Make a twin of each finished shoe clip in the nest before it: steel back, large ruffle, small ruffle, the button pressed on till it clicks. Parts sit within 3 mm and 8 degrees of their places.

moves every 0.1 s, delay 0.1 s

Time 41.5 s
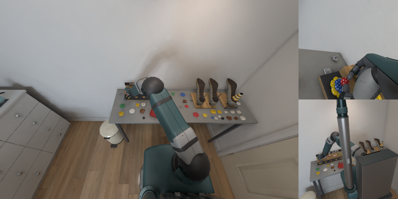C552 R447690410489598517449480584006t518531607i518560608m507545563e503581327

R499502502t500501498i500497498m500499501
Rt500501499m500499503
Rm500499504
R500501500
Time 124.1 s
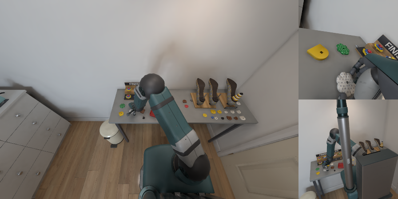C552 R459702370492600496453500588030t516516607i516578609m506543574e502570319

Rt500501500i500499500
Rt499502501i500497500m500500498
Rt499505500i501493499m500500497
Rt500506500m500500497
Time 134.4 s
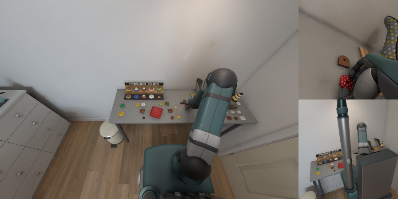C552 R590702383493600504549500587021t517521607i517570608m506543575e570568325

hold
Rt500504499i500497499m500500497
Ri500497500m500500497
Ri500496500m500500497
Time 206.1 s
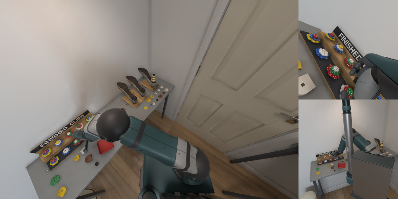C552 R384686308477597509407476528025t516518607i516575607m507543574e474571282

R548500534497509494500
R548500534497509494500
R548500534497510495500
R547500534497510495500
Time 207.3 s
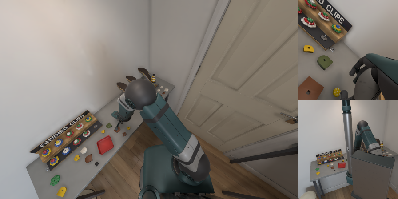C552 R436692343494600504423493564025t516518607i516575607m507543574e492561302

R505506504
hold
R501499501500500500500
hold
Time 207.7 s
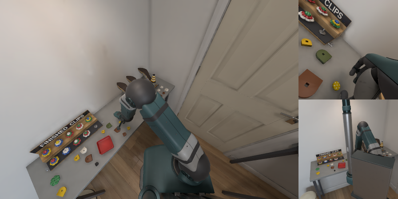C552 R438693344494600505424493564025t516518607i516575607m507543574e492562303

hold
R499505499t501505499i501495500
R498511498
R497517497500499500500
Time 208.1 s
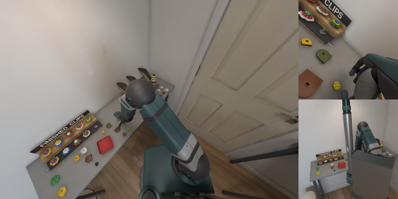C552 R437695344494600505424493564021t517521606i517571607m507543574e491564303

R498519497t500502500i500497500
R499516498
R499511499t500502500
Rt500499500i500499500
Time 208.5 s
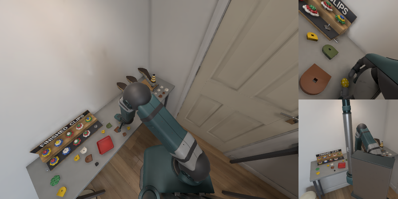C552 R437702343494600505423493563017t517524606i517568607m507543574e488569305

Rt500502499i500496499m500500498
Rt501500500i500499500m500501500
R501500500t500504499i500497499m500500499
Rt500500501i499502501m500500502
Ri500502501
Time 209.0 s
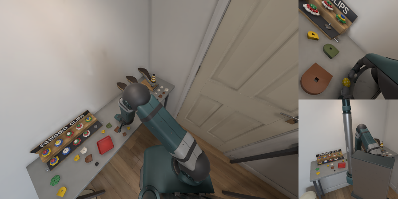C552 R437702343494600505423493563013t517526606i517566607m507543573e488569305

hold
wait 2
Rt500505500i500495500
hold
Rt501505500i501495500
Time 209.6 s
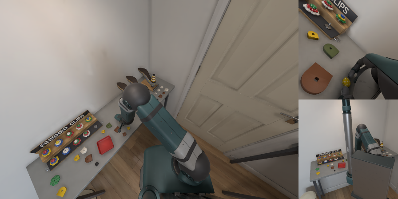C552 R437702343494600505423493564012t517527607i517566608m507543575e488569305

Ri501495500
Ri501495500
Rt500497499i500499499
Rt500500498i500498498m500500498
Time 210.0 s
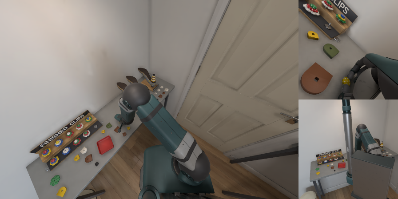C552 R437702343494600505423493563007t518530607i518561608m507543575e488569305

Rt500502498m500500497
Ri500497499
Rm500500497
Rt500502500m500500497
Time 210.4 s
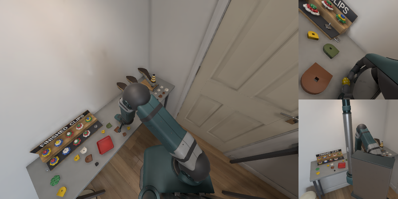C552 R437702343494600505423493563007t518530606i518561607m507543572e488569305

Ri501496499m500500497
Rm500500497
R500498500m500500497
R500495500
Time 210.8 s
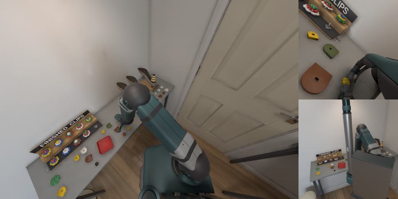C552 R437702343494600505423493564007t518531606i518561608m507543568e488569305

R499487499
R497477498500499500500t500504498i501494498m500501498
R489470493500497500500t499503498i500495498m500501498
R478467485501495500500t499502499i500496499
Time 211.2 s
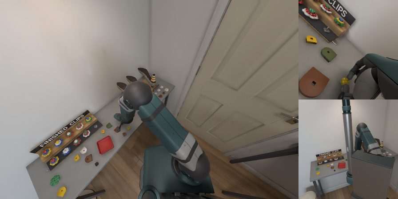C552 R436695342494600505423493563006t518531607i518561608m507544566e491563302

R467471478501492501500t499501499i500497498m500500501
R460481473501491502500m500500502
R455492469501490502500i501496498
R453498467501490502500
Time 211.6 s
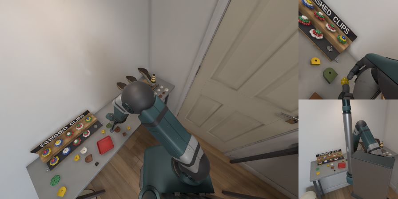C552 R422685333492600505416490554006t518531607i518561608m507544566e488559294

R452500467501490502500
R452500467501490503500
R453500467501491503500t500502499
R453500466501491504500i501495498
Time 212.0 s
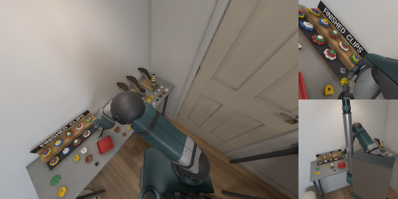C552 R402685320489599506410487541006t518531607i518561608m507544567e481565287

R453500466501492504500t500503498m500500499
R453500467501492503500m500500498
R454499467501492503500m500500497
R454499467501493503500t499503498
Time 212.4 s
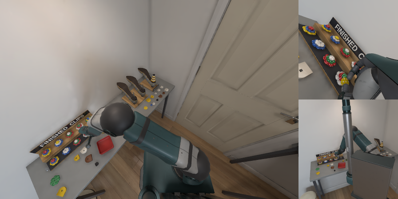C552 R383685307484599505406483530006t518531607i518561608m507544566e473572281

R454500467500493503500i501494497
R454502468500493502500
R456505469500494502500
R461509472500495502500
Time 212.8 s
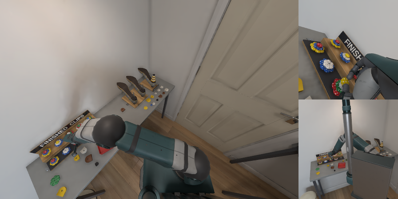C552 R364685294481598504404481520006t518531607i518561609m507544564e466582276

R470512478500496501500
R480512486m500501499
R490509493500499501500
R496504497t499502499i500496498
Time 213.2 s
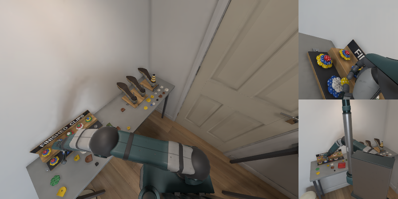C552 R353690287480598503403480515006t518531607i518561609m507545563e462593273

Rt499501499m500499502
R500500500m500499503
R501500501500500500500m500499504
hold
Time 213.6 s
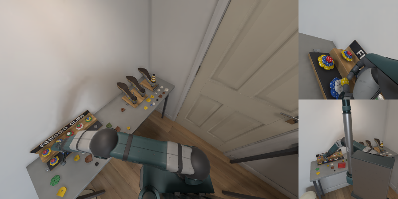C552 R352691286479598503403479515006t518531607i518560608m507544565e462593273

hold
hold
R500499501
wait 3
R500504501
R500507502
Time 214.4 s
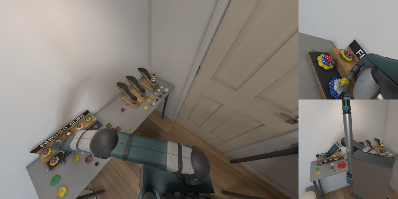C552 R352691287479598503403479515006t518531607i518560608m507544567e462593273

R500508502
R500506500
R500504500
hold
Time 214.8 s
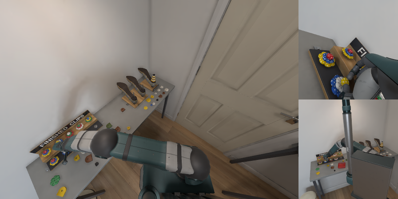C552 R352694287479598503403479515006t518531607i518561608m507544567e461596273

hold
hold
R501504500
R501507500i501495497
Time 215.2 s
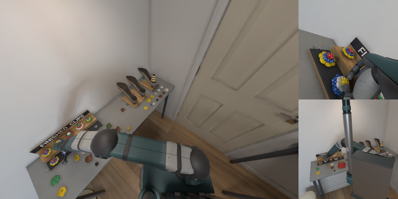C552 R352694287479598503403479515006t518531607i518561608m507544567e461596273

R501509500t499502499m500500499
R501511500i501494497m500500498
R501510500i501493497m500500497
R501508500
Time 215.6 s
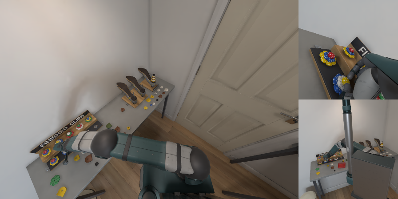C552 R351695287479598503404478515006t517532605i518562608m507544566e460597273

R501504500m500501498
R501500500
R501500500
hold
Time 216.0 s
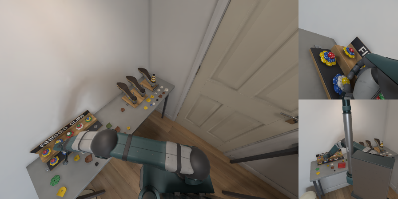C552 R352695287479598503403479515006t517532606i518561608m507545563e461596273

hold
R500501500503497499500
R500501500506495499500
R500501499508493499500
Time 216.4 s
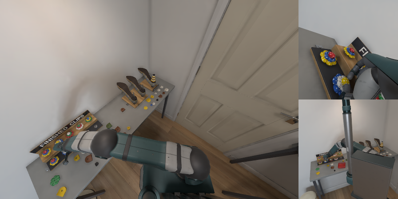C552 R352695287480598506403479511006t517532606i518561608m507545563e461596273

R500501499509491499500
R500501499510491500500
R500501499509492500500
hold
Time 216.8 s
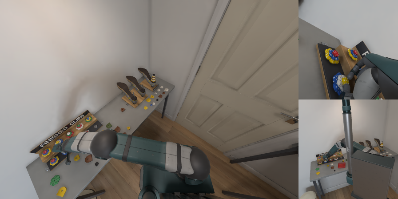C552 R352694287479596516402479497006t517532606i518561608m507545563e461596273

R501501500502498500500
R501501500
hold
R500501499501499500500t500502499i501493496m500500499
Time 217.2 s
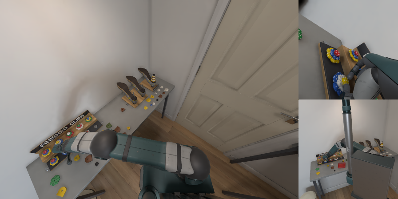C552 R352694287479596518402479495006t517532606i518561608m507545563e461596273

R500501499504496500500
R501501499507494500500
R501501499509492500500
R501501499510492501500
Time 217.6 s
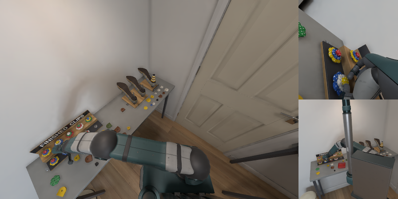C552 R352694287477594524403480487006t518532606i518561608m507545563e461596272

R500502499507494501500
hold
hold
R501501500
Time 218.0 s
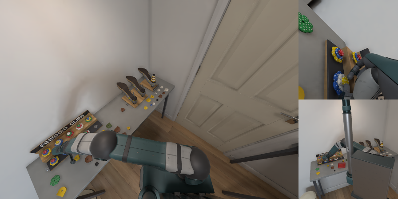C552 R351694288475593528404480481006t517532606i518561608m507545563e461596272

hold
hold
Rt500501499i501496498
Rt500501500i500499500
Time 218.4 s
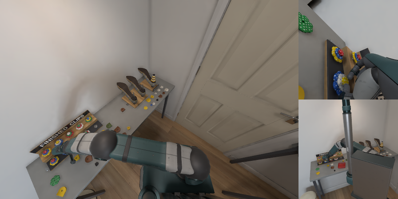C552 R352694288475593529404480481006t517532606i518561608m507545563e461596272

Rt500498500i500502500
Rt500495502i500504500
Rt499493501i499506499m500499502
Rt500493502i499506500m500499506
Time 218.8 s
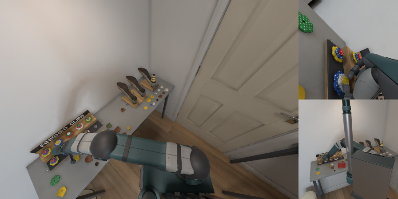C552 R352694288475593529404480481012t517528607i518565608m507545563e461596272

Rt500495500i499503500
Ri500501500m500500506
Rt500498499m500500506
hold
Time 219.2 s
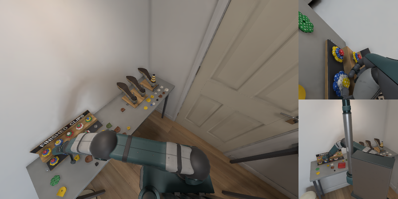C552 R352694288475593529404480481017t517524606i517568608m507544570e461596272

R500498499m500500504
R500492496t500501500
R500487489498500499500t500502500
R501486477494501497500t500503500
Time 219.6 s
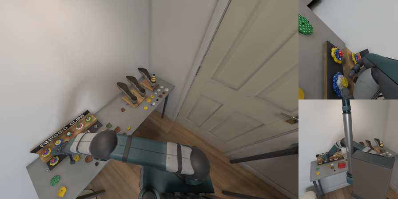C552 R352692285475593527404480481017t517524606i517568608m507544574e461594271

R501488468490504495500
R500492466487506493500
R500495468486508493500
R500498470485510493500
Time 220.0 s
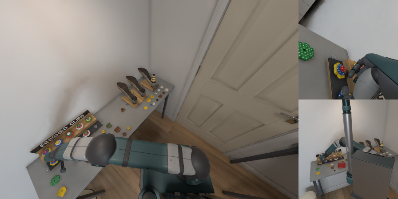C552 R352689272485598513401486491015t517526606i517568608m507544574e461591266

R501500469485511493500
R501501468486511494500
R501503466487511494500
R501506464488510495500
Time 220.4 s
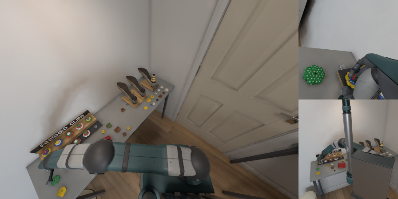C552 R353689260494600497400494507015t517526606i517568608m507544574e461592263

R501508465490508496500
R501509473494503498500
R501508483
R500505492
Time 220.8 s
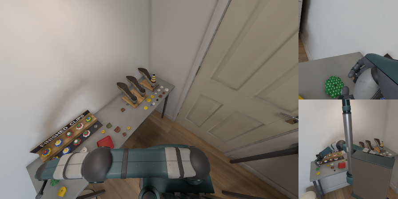C552 R353693247498599486401500515015t517526606i517568608m507544574e460597257

hold
hold
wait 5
R500504498t499492501i499510500
R499508497500499500500t498488503i498512502
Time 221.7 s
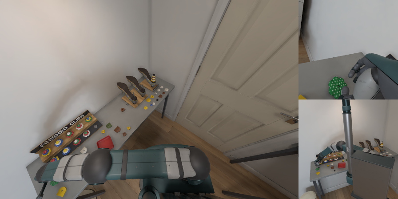C552 R353693246498599485401500515015t517526606i517568608m507544574e460597257

R499510496t498489503
R500510497t499493502i499505502
R500511498
R500511499
